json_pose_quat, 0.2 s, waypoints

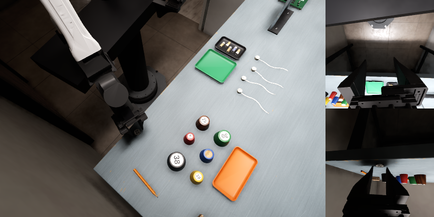R 420 -455 18, 64 -27 -72, 40 92 1, 36. L 265 -10 107, 3 -2 -100, 2 100 -2, 75. Camera 605 -557 611, -23 33 -92, 86 52 -3
{"right": {"position": [0.420, -0.455, 0.018], "rotation": [0.367, 0.189, 0.908, -0.074], "gripper": 0.036}, "left": {"position": [0.265, -0.010, 0.107], "rotation": [0.017, 0.008, 1.000, -0.010], "gripper": 0.075}}

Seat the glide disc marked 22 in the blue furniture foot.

{"right": {"position": [0.419, -0.455, 0.013]}}
